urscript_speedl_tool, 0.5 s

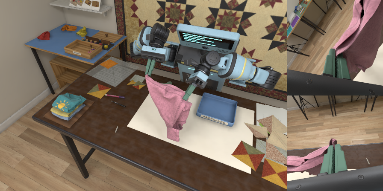R 16 497 689, -27 57 -78, -95 -3 31, 3. L 178 572 607, -56 55 -61, -9 69 71, 3. Base. Camera 900, -1 68 74, 100 1 0

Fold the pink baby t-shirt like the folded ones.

speedl(in_tool([0.000, 0.002, 0.002, -0.01, 0.01, -0.03]), a=5) # right
rq_move(241) # right
speedl(in_tool([0.002, 0.000, 0.000, -0.02, -0.01, 0.01]), a=5) # left
rq_move(255) # left
set_base([0.000, 0.000, 0.000])
